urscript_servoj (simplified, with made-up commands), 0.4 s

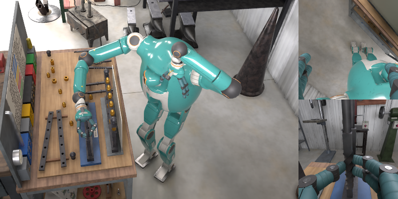R joints 63 54 -55 87 -48 17 -153, 628 -58 1001, 52 83 -20, 85 -53 2, 7, tips 0 -11 143, 12 12 145, -12 13 145. L joints 132 80 -65 112 -42 113 -15, 276 208 1275, 0 0 -100, 0 -100 0, 126, tips 0 75 145, 12 -74 147, -12 -74 147. Torso joints 473. Base. Camera 1304 800 2446, -55 -39 -73, -63 78 6
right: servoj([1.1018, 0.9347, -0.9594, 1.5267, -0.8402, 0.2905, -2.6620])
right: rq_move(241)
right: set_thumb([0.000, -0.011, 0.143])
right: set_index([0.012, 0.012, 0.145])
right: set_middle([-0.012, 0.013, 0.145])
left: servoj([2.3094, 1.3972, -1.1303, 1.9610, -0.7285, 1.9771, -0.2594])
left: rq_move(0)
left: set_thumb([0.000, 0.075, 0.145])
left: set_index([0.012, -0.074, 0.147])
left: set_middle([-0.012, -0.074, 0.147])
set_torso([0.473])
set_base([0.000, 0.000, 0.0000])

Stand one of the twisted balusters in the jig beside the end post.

right: servoj([1.0810, 0.9179, -0.9450, 1.5137, -0.8434, 0.2965, -2.6830])
right: rq_move(255)
right: set_thumb([0.000, 0.019, 0.123])
right: set_index([0.012, -0.017, 0.128])
right: set_middle([-0.012, -0.017, 0.128])
